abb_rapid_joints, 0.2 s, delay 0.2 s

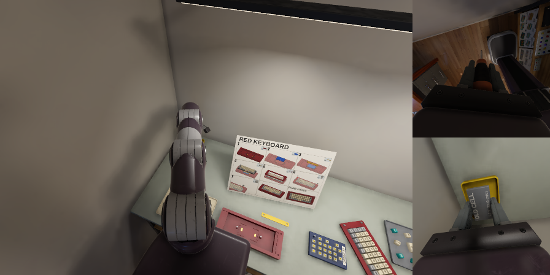R joints 66 87 1 43 0 46 -65, 287 -701 927, 2 -5 -100, 2 100 -5, 43. L joints 16 -5 44 120 0 21 137, 295 256 1115, 0 0 -100, -44 -90 0, 30. Torso joints 896. Base. Head -69 50. Camera -31 -74 1767, 23 -60 -77, -93 -36 0
T_ROB_R: MoveAbsJ [66.1,86.7,0.8,43.2,-0.1,46.3,-64.8], vmax, fine, tool0;
T_ROB_R: g_MoveTo 43.0;
T_ROB_L: MoveAbsJ [16.4,-4.6,43.5,120.1,0.3,20.9,137.4], vmax, fine, tool0;
T_ROB_L: g_MoveTo 30.2;
Set_torso [895.8];
Set_base [0.0,0.0,0.0];
Set_head [-68.7,50.0];

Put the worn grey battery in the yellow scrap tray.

T_ROB_R: MoveAbsJ [65.1,93.7,-0.1,37.5,-0.1,43.6,-64.3], vmax, fine, tool0;
T_ROB_R: g_MoveTo 33.1;
T_ROB_L: MoveAbsJ [16.4,-4.6,43.5,120.1,0.3,21.0,137.3], vmax, fine, tool0;
T_ROB_L: g_MoveTo 0.0;
